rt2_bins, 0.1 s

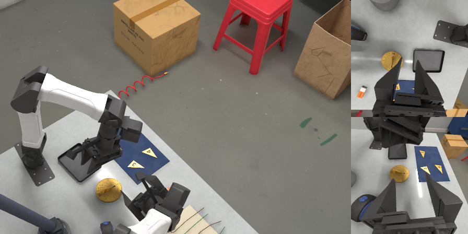R 267 -16 124, -3 85 -52, 95 18 24, 75. L 177 117 118, -30 -1 -95, -3 100 0, 36. Camera -88 -605 1373, 39 47 -79, 82 -56 8

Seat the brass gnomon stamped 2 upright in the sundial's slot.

1 128 128 128 128 128 128 0 128 128 128 128 128 128 133
